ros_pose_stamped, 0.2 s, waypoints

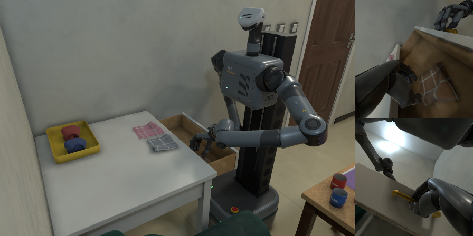R 211 -78 695, 94 27 -18, 19 -1 98, 0, tips 17 45 121, 24 55 124, 6 47 123, -13 48 120. L 396 66 743, 27 -9 -96, -5 99 -10, 37, tips 17 -20 124, 26 -73 125, 6 -74 125, -15 -73 121. Base. Camera 1042 924 1477, -46 -76 -46, -86 51 0
right_pose: {position: {x: 0.2115, y: -0.0785, z: 0.6945}, orientation: {x: 0.480, y: 0.600, z: 0.523, w: 0.369}}
right_gripper: {position: 0.0000}
right_thumb: {thumb_x: 0.0172, thumb_y: 0.0446, thumb_z: 0.1214}
right_index: {index_x: 0.0242, index_y: 0.0545, index_z: 0.1240}
right_middle: {middle_x: 0.0056, middle_y: 0.0475, middle_z: 0.1234}
right_ring: {ring_x: -0.0126, ring_y: 0.0476, ring_z: 0.1200}
left_pose: {position: {x: 0.3964, y: 0.0661, z: 0.7431}, orientation: {x: -0.031, y: 0.989, z: -0.048, w: 0.134}}
left_gripper: {position: 0.0366}
left_thumb: {thumb_x: 0.0170, thumb_y: -0.0204, thumb_z: 0.1236}
left_index: {index_x: 0.0259, index_y: -0.0734, index_z: 0.1247}
left_middle: {middle_x: 0.0056, middle_y: -0.0737, middle_z: 0.1245}
left_ring: {ring_x: -0.0150, ring_y: -0.0735, ring_z: 0.1210}
base: {forward: 0.0000, left: 0.0000, turn_left: 0.000}

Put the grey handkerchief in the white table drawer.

right_pose: {position: {x: 0.2098, y: -0.0778, z: 0.6966}, orientation: {x: 0.480, y: 0.600, z: 0.523, w: 0.369}}
right_thumb: {thumb_x: 0.0223, thumb_y: 0.0710, thumb_z: 0.1068}
right_index: {index_x: 0.0232, index_y: 0.0376, index_z: 0.1160}
right_middle: {middle_x: 0.0056, middle_y: 0.0411, middle_z: 0.1200}
right_ring: {ring_x: -0.0127, ring_y: 0.0459, ring_z: 0.1188}
left_pose: {position: {x: 0.3959, y: 0.0658, z: 0.7851}, orientation: {x: -0.031, y: 0.989, z: -0.047, w: 0.134}}
left_gripper: {position: 0.0367}
left_thumb: {thumb_x: 0.0170, thumb_y: -0.0201, thumb_z: 0.1238}
left_index: {index_x: 0.0254, index_y: -0.0734, index_z: 0.1255}
left_middle: {middle_x: 0.0056, middle_y: -0.0742, middle_z: 0.1246}
left_ring: {ring_x: -0.0151, ring_y: -0.0738, ring_z: 0.1214}
